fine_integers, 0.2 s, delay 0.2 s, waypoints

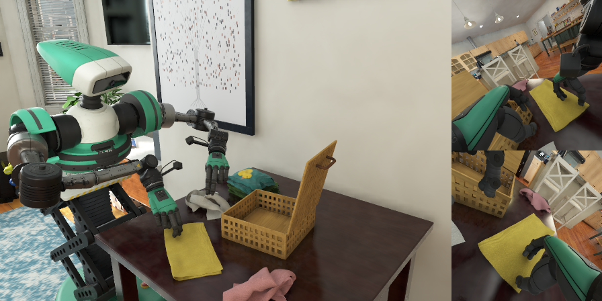R 468 18 761, 4 6 -100, 96 -28 3, 42, tips 15 18 125, 23 75 125, 7 75 126, -10 41 66, -21 39 60. L 503 159 853, 17 -38 -91, -68 62 -38, 32, tips 15 -23 125, 23 -71 125, 7 -70 125, -10 -40 66, -22 -39 60. Camera 1264 -603 1352, -63 71 -32, 75 66 -3
46757,1772,76068,-24946,-18749,-1050,4186,1530,1823,12477,2340,7505,12529,660,7513,12553,-976,4055,6556,-2149,3893,5958,50293,15851,85300,-11953,28223,-6653,3195,1515,-2329,12456,2332,-7058,12529,660,-6990,12482,-1001,-4025,6634,-2157,-3924,5986

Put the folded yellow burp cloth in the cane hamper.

46744,1839,75365,-24924,-18909,-1088,4177,1544,1821,12478,2337,7512,12526,657,7520,12550,-979,4065,6478,-2108,3881,5904,50300,15870,85284,-11985,28273,-6546,3155,1546,-2347,12408,2332,-7074,12533,665,-7000,12460,-1008,-4047,6593,-2138,-3925,5995
